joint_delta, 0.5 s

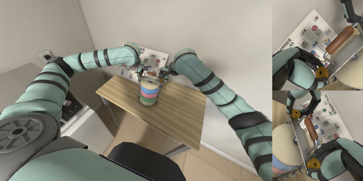R joints 66 23 -42 97 77 -107 71, 503 20 233, 1 0 -100, 87 49 1, 20, tips 13 22 104, 20 55 105, 5 56 105. L joints 69 58 -56 112 84 -98 94, 510 163 232, 0 0 -100, -100 4 0, 20, tips 13 -23 104, 20 -56 105, 5 -55 105. Torso joints 354. Base. Head 20 47. Camera 84 28 593, 61 23 -75, 34 -94 -1

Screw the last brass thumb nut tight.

R505492484501482461603484t502525491i498488497m499487495 L469505530492497556380484t502476491i499513496m500511496 B500500500 E500500
